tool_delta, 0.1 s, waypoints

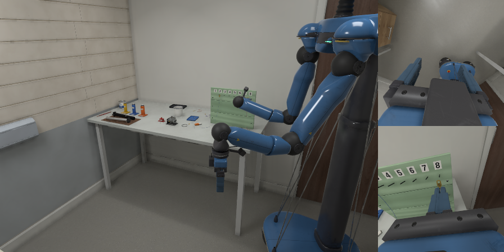R 410 471 1712, 45 23 86, 89 0 -46, 2. L 116 582 869, 0 100 0, 9 0 100, 94. Base. Camera 716, -1 36 93, 100 2 0

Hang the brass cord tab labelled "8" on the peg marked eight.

R499500524500500500498 L500500500 B500501500
